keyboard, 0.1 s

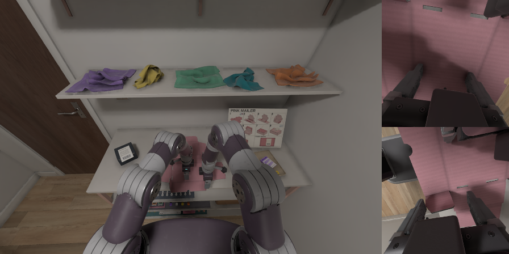R 92 808 385, 0 100 -1, -3 1 100, 87. L -27 846 458, 0 100 0, 2 0 -100, 90. Base. Camera 861, 0 69 72, 100 0 0

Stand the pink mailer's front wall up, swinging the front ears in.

R> f3 s3 x1 L> d1 r5 w3
